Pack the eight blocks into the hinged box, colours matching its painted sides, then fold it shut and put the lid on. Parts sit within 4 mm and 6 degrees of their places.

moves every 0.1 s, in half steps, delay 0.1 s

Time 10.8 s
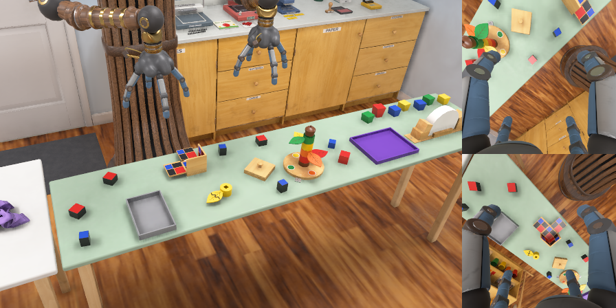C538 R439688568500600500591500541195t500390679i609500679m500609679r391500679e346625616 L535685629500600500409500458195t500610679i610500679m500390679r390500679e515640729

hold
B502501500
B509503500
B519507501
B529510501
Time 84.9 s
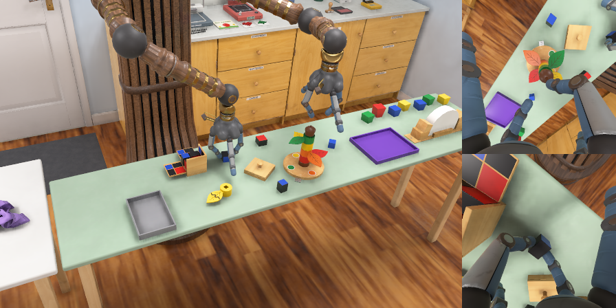C538 R502765590500600500597500523027t500477679i645500658m500524679r359500662e420634566 L590706583500600499405499469047t500533679i646500657m500467678r354500657e587654686

R497494501i492500506r506500505
R497470501i492500506m500490496r505500504
R496438500i492500506r503500502e492462493
R489412496501496498500i492500505r503500502e479440488
R476400489501492498500i492500505m500490495e465434484 Le499494495
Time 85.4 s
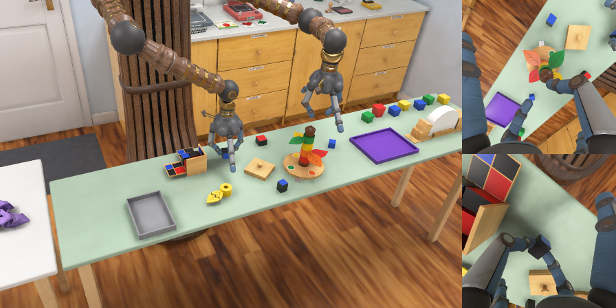C538 R502759590500600500597500523025t500478678i635500666m500523678r368500669e419630565 L590706582500600499405499469047t500533679i646500657m500467678r354500657e587654686

R445422471502490501500i492500505r503500502e439442478
R415452455502490501500i492500505e417458475
R400466445502490501500i491500505e401464475
R395472442500488500500e403472481
R395478446500488500500e406476487
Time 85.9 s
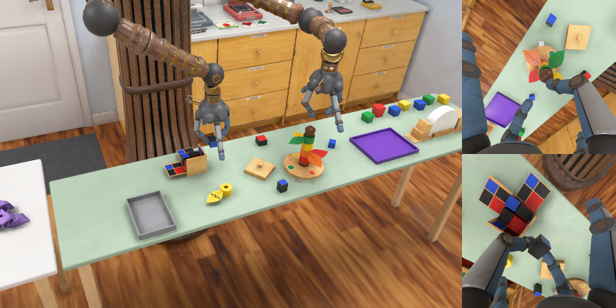C538 R486740580501600500595499532025t500478678i622500674m500522678r372500672e399613559 L590706582500600499405499469047t500533679i646500657m500467678r354500657e588654686

R404480449502490501500i496500502e412476493
R432506465502492501500
R461530480499494502500
R482528492
hold
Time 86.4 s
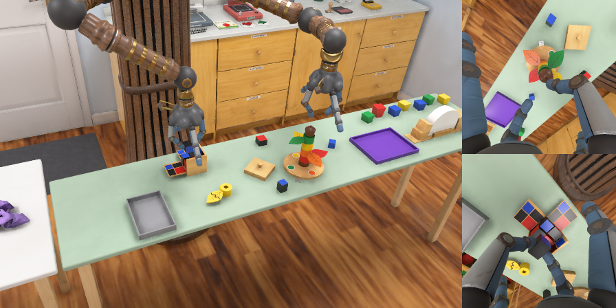C538 R465740569501600500591499541025t500478678i617500677m500522678r372500672e379610556 L590706583500600499405500469047t500533679i646500657m500467678r354500657e588654687

R499498502500500500500
hold
hold
R497518501
R500536500
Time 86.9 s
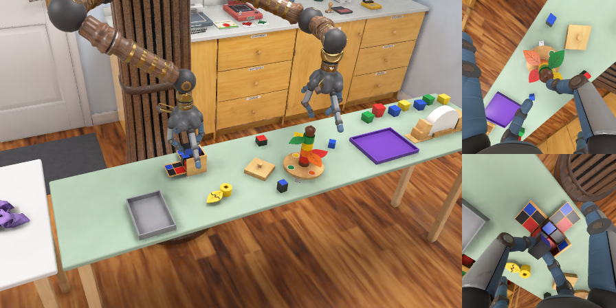C538 R464741568500600500591499541025t500478678i616500677m500522678r372500672e379611556 L590706583500600499405499469047t500533679i646500657m500467678r354500657e588654687

R502540501e517530498
R501536498
R501526498
R500516500t500506497m500492496
R497506501t500502499m500497499
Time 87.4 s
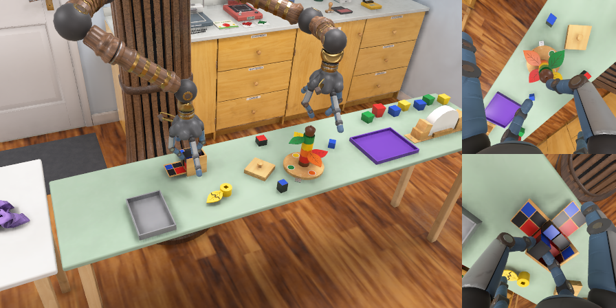C538 R465751568500600501591499541025t500478678i616500677m500522678r372500672e382618556 L590706582500600499405499469047t500533679i646500657m500467678r354500657e588654687

Rt500499500m500501500
Rt500498500m500501500
Rt500498500m500502500
Rt500498500m500502500
Rt500497500m500503500
Rt500497500i510500495m500503500r494500496
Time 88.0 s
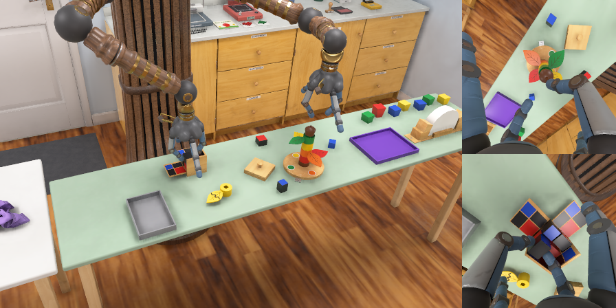C538 R465752568500600500591499541031t500475678i616500677m500525679r372500672e382618556 L590706583500600499405499469047t500533679i646500657m500467678r354500657e588654687

Rt500497500i517500490m500503500r490500493
Ri521500487
Ri519500487m500502500r494500495
R497498501i514500490r494500495
R497496501i509500493
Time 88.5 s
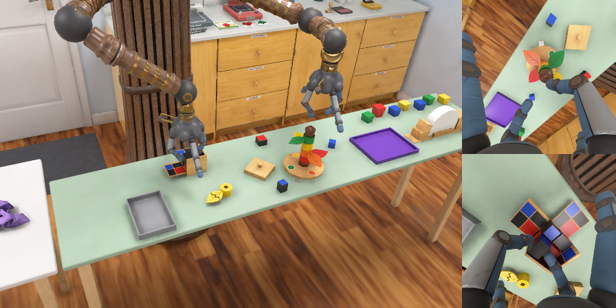C538 R465752568500600500591499541038t500471678i639500663m500529679r364500666e382618556 L590706583500600499405499469047t500533679i646500657m500467678r354500657e588654687

R497492501r493500494
R497488501i502500498
R497482501
R497478501r495500496
Ri502500498
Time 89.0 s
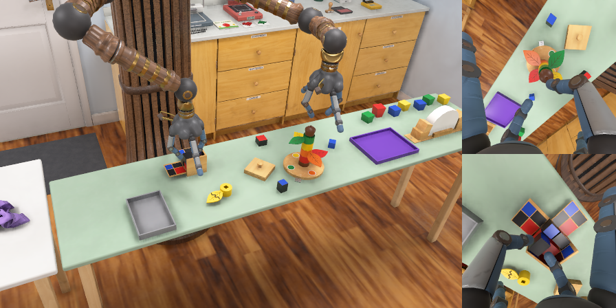C538 R465749568500600500591499541038t500471678i644500660m500529679r361500664e381617556 L590706583500600499405499469047t500533679i646500657m500467678r354500657e588654687

R499496502i503500497r495500496
Rr495500496
hold
R496494500 L494500506500502500500t500503500m500496500
R487474486i504500496e488482500 L479510520500516500500t500504500m500495500
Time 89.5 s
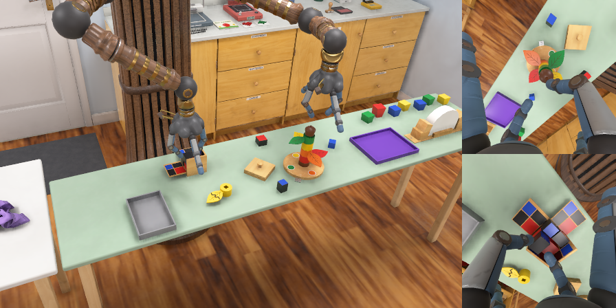C538 R465748568500600500591499541038t500471678i643500660m500529679r355500658e381616556 L590706583500600499405499469047t500533679i646500657m500467678r354500657e588654687

R476454470e476464502 L462524538500532500500t500504500
R457444443 L444538558500546500500
R442442420 L431550571501558498500
R434438406e431468507 L426552575501564498500e498536559
R432440405e439470509 L425556574502566501500e497530556
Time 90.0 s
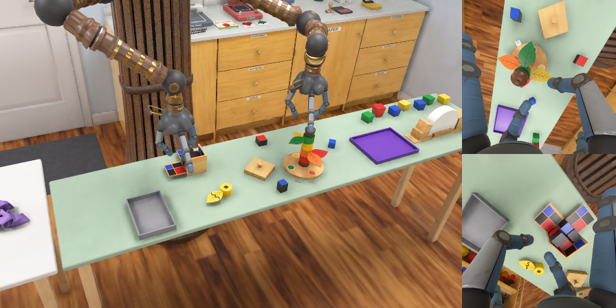C538 R455734553501600500591499541038t500471678i643500660m500529679r354500658e369607557 L577716597501600499400501509056t500538679i646500657m500462678r354500657e588661698

R435440405e445476512 L426560573503566502500e495528553
R438442407e450482510 L424564567503566502500e494526543
R437440406499500502500e456484512 L425570558502566501500e491524536
R436440407e462488510 L424576551502566501500e491524527
R435440409e467490509 L427580543502564501500e492520514
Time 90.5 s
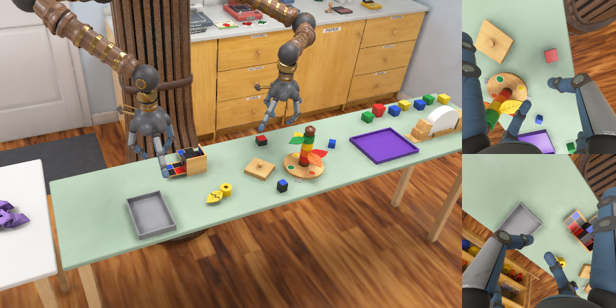C538 R437718526500600501591500541038t500471678i643500660m500529679r354500658e352599560 L557735615501600499426501567056t500538679i646500657m500462678r354500657e587669714

R439444414e474494508 L431576536502558501500e493518505
R452454431e486498504 L444560525502546501500e493514496
R466468450e495502501 L460542516502532501500e495510493
R482484476 L481522510499516502500e498504496
Le499502497
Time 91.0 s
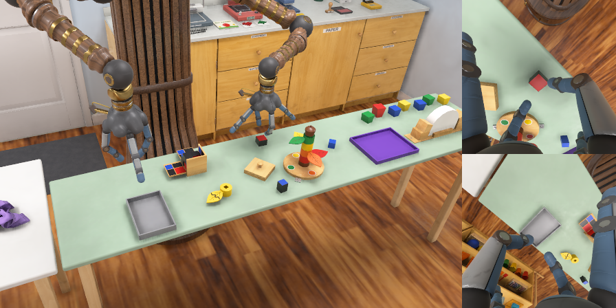C538 R424706507500600501591499541038t500471678i643500660m500529679r354500658e345596563 L542752622501600500463500593056t500538679i646500657m500462678r354500657e585673716

R501498503 L501498503500500500500
L499498502
hold
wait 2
L497498501
hold
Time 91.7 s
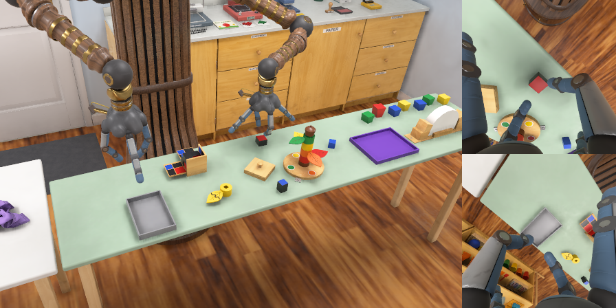C538 R424706507500600500591500541038t500471678i643500660m500529679r354500658e345596563 L542752622501600500463500593056t500538679i646500657m500462678r354500657e585673717

hold
hold
L502518501t500499500
L504536500t500496499i498500502m500505499r503500503
L503542499499502502500t500498500i499500500m500501500r501500500
L503542499t500494500m500506500
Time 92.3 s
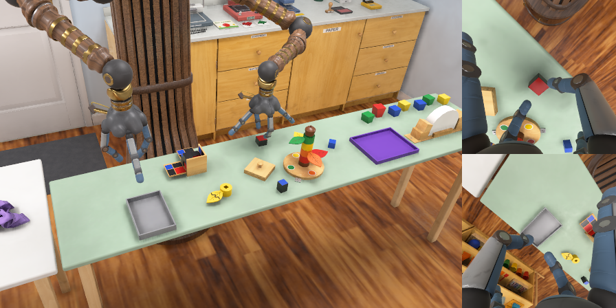C538 R424706507500600500591500541038t500471678i643500660m500529679r354500658e345596563 L542756622500600500463500593054t500537679i646500658m500462678r354500657e584675716

L502540501500500500500t500490501i501500499m500510501
L499532502t500498500m500501500r497500497
L499516502t500496499i503500497m500506498r497500497
Lt500493496i498500502m500511495r501500500
Lt500490496i493500506m500514495r505500504
